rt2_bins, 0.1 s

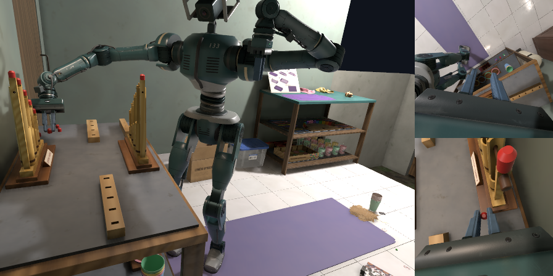R 568 -428 92, 38 43 -82, 75 -66 0, 15. L 316 315 365, -1 0 -100, 100 2 -1, 31. Base. Camera 1231 541 456, -87 -37 -33, -42 90 8

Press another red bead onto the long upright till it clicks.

0 124 143 140 128 128 128 255 128 128 128 128 128 128 182 128 128 128
